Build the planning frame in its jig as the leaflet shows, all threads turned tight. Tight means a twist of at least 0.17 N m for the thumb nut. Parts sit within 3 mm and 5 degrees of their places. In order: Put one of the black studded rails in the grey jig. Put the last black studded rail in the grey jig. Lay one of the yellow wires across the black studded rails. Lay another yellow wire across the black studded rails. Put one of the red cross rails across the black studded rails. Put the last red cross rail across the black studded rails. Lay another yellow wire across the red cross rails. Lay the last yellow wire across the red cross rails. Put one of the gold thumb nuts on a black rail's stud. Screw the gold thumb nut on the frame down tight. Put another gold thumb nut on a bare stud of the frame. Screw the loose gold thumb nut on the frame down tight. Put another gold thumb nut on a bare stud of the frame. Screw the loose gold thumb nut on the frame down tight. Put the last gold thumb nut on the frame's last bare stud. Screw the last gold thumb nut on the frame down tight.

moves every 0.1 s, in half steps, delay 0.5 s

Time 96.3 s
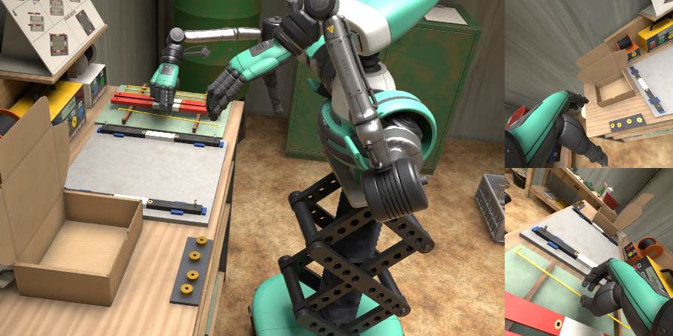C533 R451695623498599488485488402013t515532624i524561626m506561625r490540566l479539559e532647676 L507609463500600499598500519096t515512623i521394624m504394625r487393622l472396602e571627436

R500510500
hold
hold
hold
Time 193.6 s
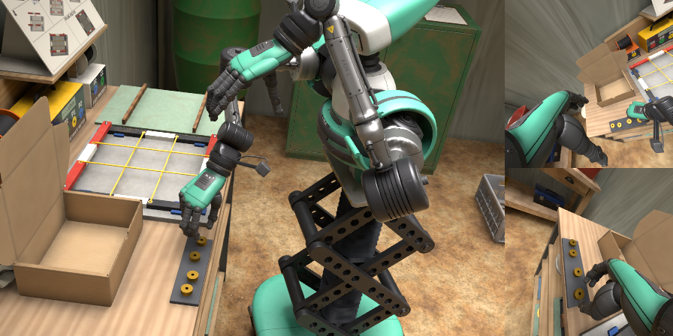C533 R489696484499600500434499425031t515524624i524570625m507570625r490541565l478539559e502643589 L507609463500600499598500519096t515512623i521394624m504394625r487393622l472396602e571627436

R502514502
R502510500
hold
R500500500
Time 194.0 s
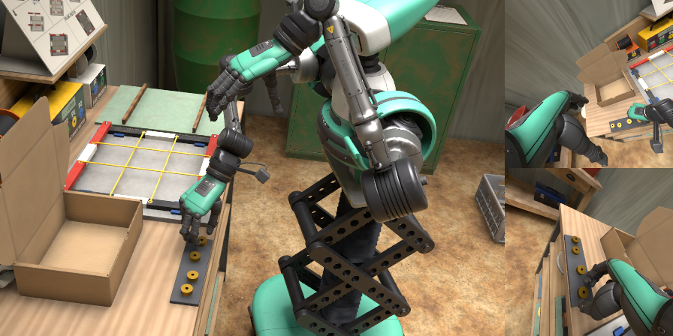C533 R489700484500600500434500425031t515524624i524570625m507570625r490541565l478539559e502647588 L507609463500600499598500519096t515512623i521394624m504394625r487393622l472396602e571627436

hold
Rt500503500i500497500m499498500
Rt500509500i500492500m499492500
Rt500504500i500496500m500497500
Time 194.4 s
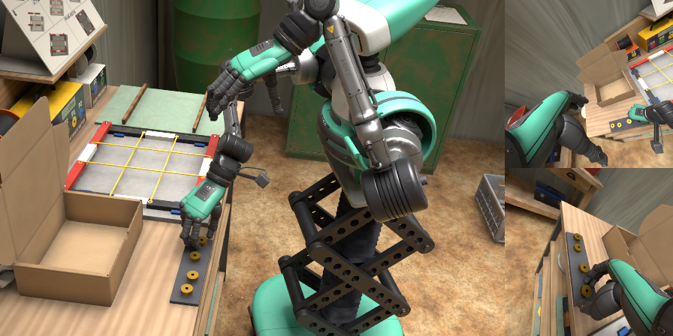C533 R490703484499600500434500425031t515524624i524570625m507570625r490541565l478539559e502650588 L507609463500600499598500519096t515512623i521394624m504394625r487393622l472396602e571627436

Rt500506499i500498499m500498499
Rt500509497i499496498m500496498r500500497l501501498
Ri499496499m500496499
Rt500505499r500500497l501501497
Rt501506499m500496499r500500497
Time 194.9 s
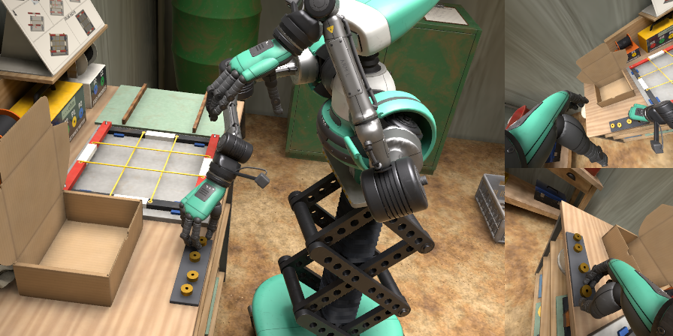C533 R490703484500600500434500425021t515529624i524565625m506565625r490541565l478539559e502650588 L507609463500600499598500519096t515512623i521394624m504394625r487393622l472396602e571627436

Rl500500498
Rt501508498i500496499m500496499r500500497l500500498
Rl500500498
R500494500t500508498m500495499r500501497l500501498
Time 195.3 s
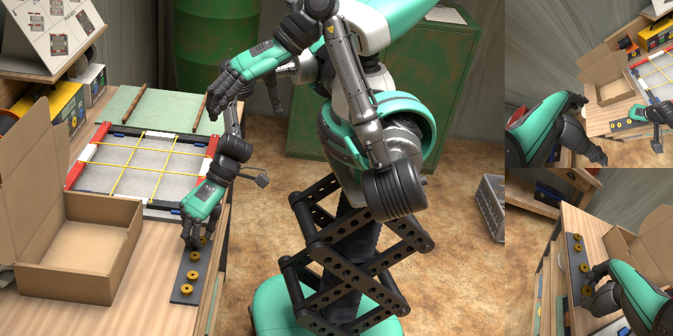C533 R489703484500600500434500425018t515532623i523564625m506565625r490541563l479540557e502650588 L507609463500600499598500519096t515512623i521394624m504394625r487393622l472396602e571627436

R500468500t500509498l500501498
R498442504i499496499r499501498l500501498
R487430521500502500500i499495499m499494498r499501498l500501498
R475436540500504500500t501510497
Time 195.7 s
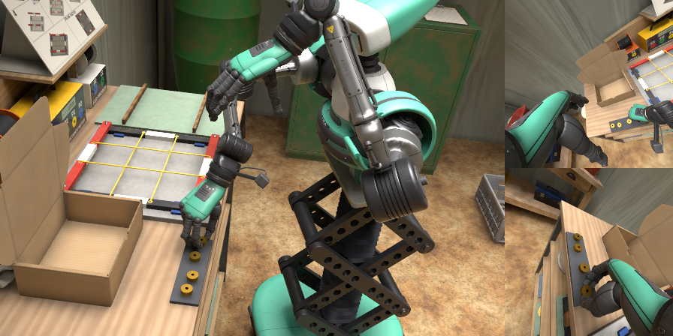C533 R489703484500600500434500425018t515531624i524564625m506565625r490541560l479540555e502650588 L507609463500600499598500519096t515512623i521394624m504394625r487393622l472396602e571627436

R458456561500504500500t501511497r500501499e482476557
R446478580500506500500t501512496i499494498m500494497
R440486589500508500500
R442488588500508500500
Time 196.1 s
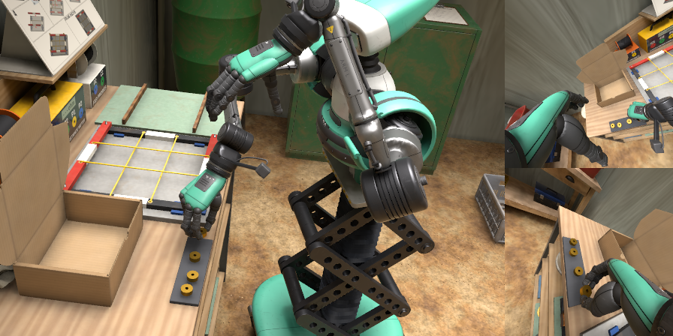C533 R489695485499600500434500425017t515531624i524563625m507564625r490542557l478541552e502647589 L507609463500600499598500519096t515512623i521394624m504394625r487393622l472396602e571627436

R442490588500506500500t501512497
R442488588500506498500e499494574
R442488588502508498500e505490572
R440490589502508500500e509494570
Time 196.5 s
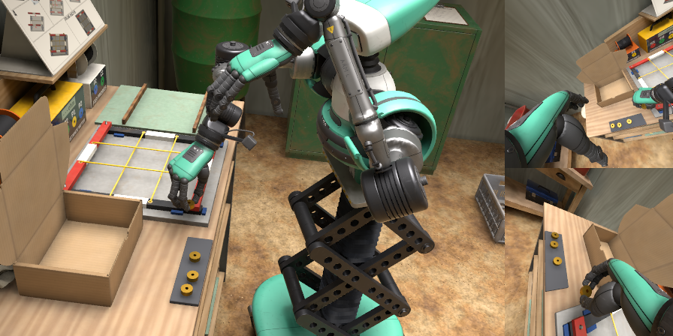C533 R479687499499600500431499428017t515532624i523563625m506564625r490543556l478542551e498643601 L507609463500600499598500519096t515512623i521394624m504394625r487393622l472396602e571627436

R442492588500508500500e511500565
R442492588500508500500e513502563
R440492589500506500500e514500557
R440492589502506500500e518498555
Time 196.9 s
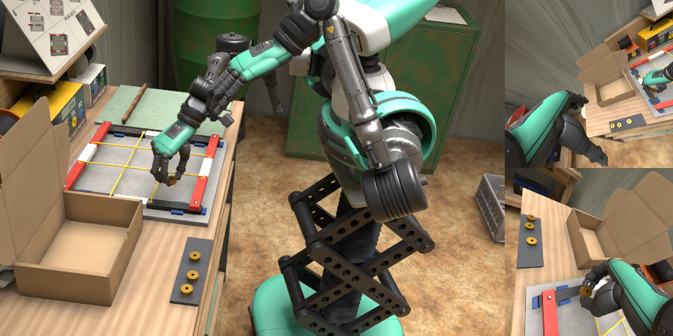C533 R467684518499600500427499431017t515531624i523563625m506564625r490543556l478542551e497643618 L507609463500600499598500519096t515512623i521394624m504394625r487393622l472396602e571627436

R442494588502508500500e517500547
R442494588500508500500e517500543
R442496588500508500500e517502539
R440494589500508500500e517500535
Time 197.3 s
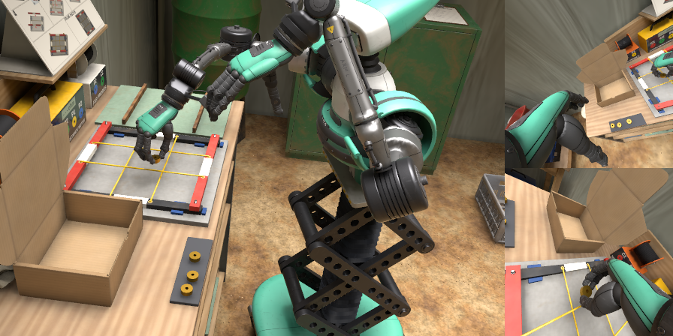C533 R454683538499600500423499436017t515531624i523563625m506564625r490543556l478542551e500643633 L507609463500600499598500519096t515512623i521394624m504394625r487393622l472396602e571627436

R442498588500508500500e516500531
R442498588500508502500
R442498588500508502500
R442498588500508500500
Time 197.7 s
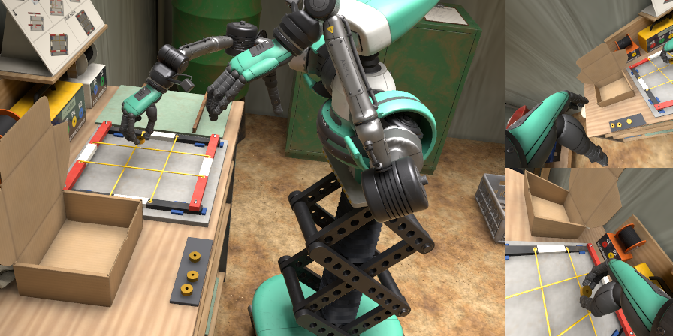C533 R441682557500600500420500440017t515531624i523563625m506564625r490543556l478542551e503643644 L507609463500600499598500519096t515512623i521394624m504394625r487393622l472396602e571627436

R440500589500506500500
R442506582500506500500
R451518564500506500500
R459534543502504502500
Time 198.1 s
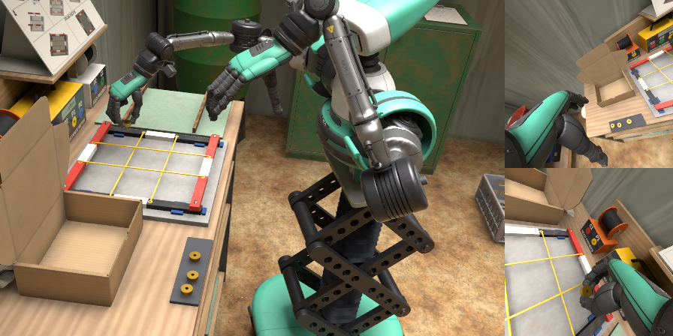C533 R428681576499600500417499445017t515531624i523563625m506564625r490543556l478542551e507643651 L507609463500600499598500519096t515512623i521394624m504394625r487393622l472396602e571627436

R468542522502502502500e493508484
R477542510
R488526503
hold
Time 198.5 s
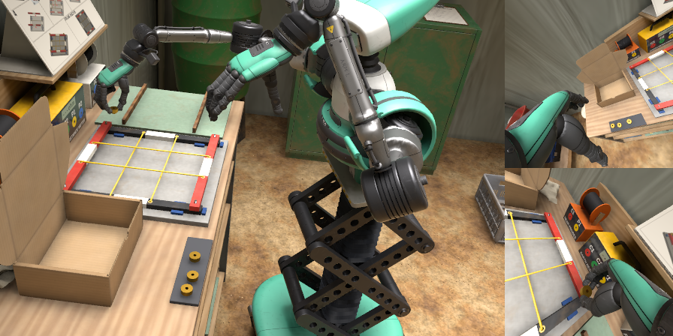C533 R415682595500600499414499449017t515531624i523563625m506564625r490543556l478542551e508644652 L507609463500600499598500519096t515512623i521394624m504394625r487393622l472396602e571627436

hold
R500498500
hold
hold
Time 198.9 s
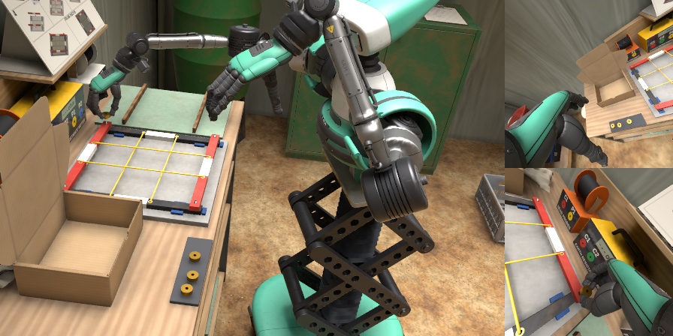C533 R409691599500600500413500450017t515531624i523563625m506564625r490543556l478542551e506646649 L507609463500600499598500519096t515512623i521394624m504394625r487393622l472396602e571627436

hold
R502500500t500512496i500495499m500494498
R502502498
R502504498
R500504498498500500500
R500502500
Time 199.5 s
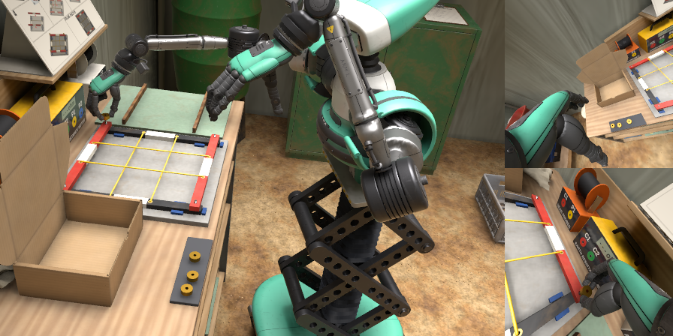C533 R409691599499600500413499450017t515531624i523563625m506564625r490543556l478542551e506647648 L507609463500600499598500519096t515512623i521394624m504394625r487393622l472396602e571627436

R500502500
R500502500
R500504500
R502504500
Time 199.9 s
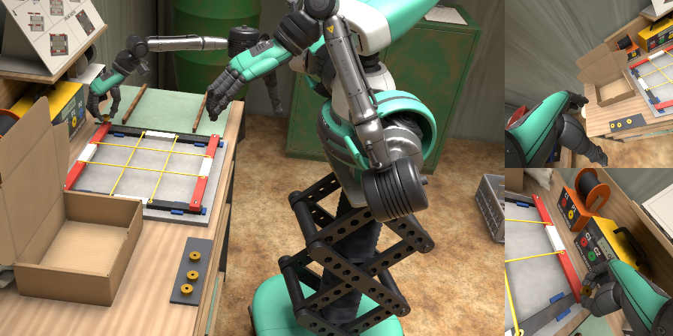C533 R409692599499600500413499450017t515532624i524563625m506564625r490543556l478542551e506647648 L507609463500600499598500519096t515512623i521394624m504394625r487393622l472396602e571627436

R502506500
R500506500
hold
hold
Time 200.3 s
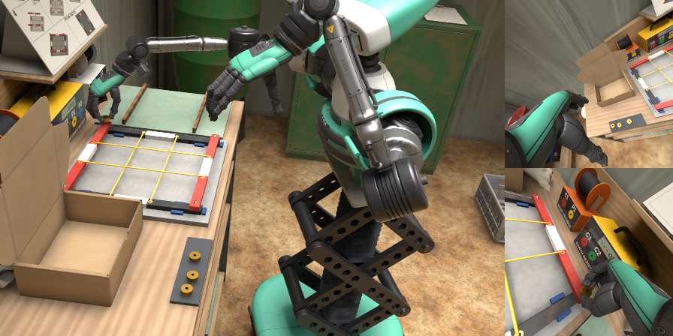C533 R409693599499600499413499450017t515532624i524562625m506564625r490543556l478542551e506648648 L507609463500600499598500519096t515512623i521394624m504394625r487393622l472396602e571627436

hold
R500498500t502512497
R500494500502500500500
R498490500
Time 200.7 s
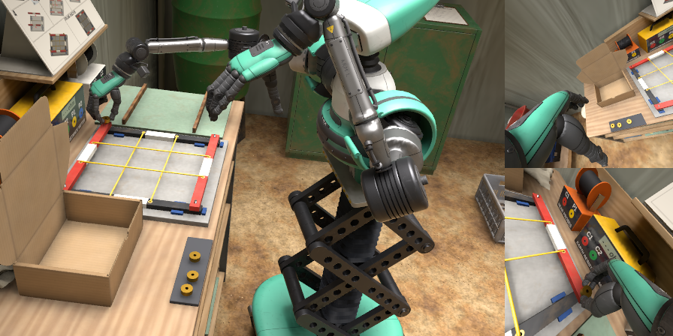C533 R409694599499600499413499450016t515531624i524562625m506564625r490543556l478542551e506648648 L507609463500600499598500519096t515512623i521394624m504394625r487393622l472396602e571627436

hold
R500494500500500500500
R500496500
R500500500
R498500500
hold
